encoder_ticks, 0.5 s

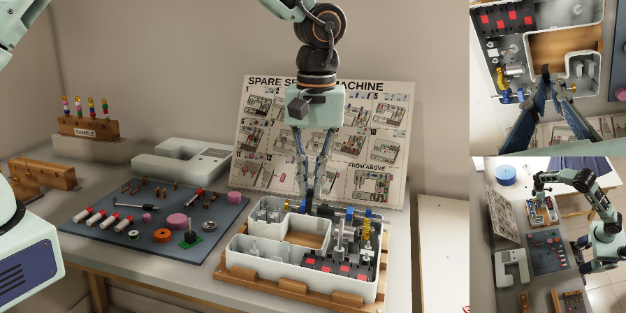R joints 12 38 -25 93 20 52 113, 493 -266 132, 1 0 -100, -38 92 -1, 11. Torso joints 360. Base. Camera -104 -544 449, 74 56 -37, 60 -80 -2
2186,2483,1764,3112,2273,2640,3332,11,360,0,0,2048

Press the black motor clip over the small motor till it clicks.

2263,2563,1747,2983,2303,2697,3352,0,360,0,0,2048
